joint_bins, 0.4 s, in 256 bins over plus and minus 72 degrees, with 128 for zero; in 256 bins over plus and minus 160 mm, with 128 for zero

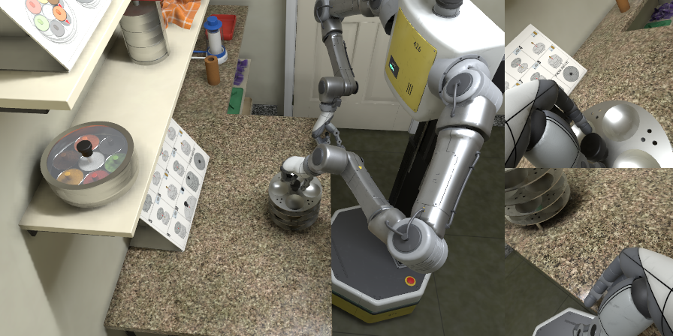R joints 12 61 -86 131 1 -42 111, 245 -125 910, -42 55 -72, 88 5 -47, 13, tips 15 30 134, 16 72 136, 7 47 80, -11 44 71. L joints 45 55 -82 132 22 -54 51, 461 86 1033, -1 0 -100, -65 76 0, 24, tips 14 -23 134, 16 -79 136, 7 -47 79, -10 -43 71. Torso joints 943. Base. Camera 745 900 2141, -11 -63 -77, -97 22 -4

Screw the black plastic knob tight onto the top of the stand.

128 128 128 128 128 128 128 32 128 128 128 128 128 128 128 128 128 128 128 128 127 128 129 128 127 126 130 60 128 128 128 128 128 128 128 128 128 128 128 128 128 128 128 128
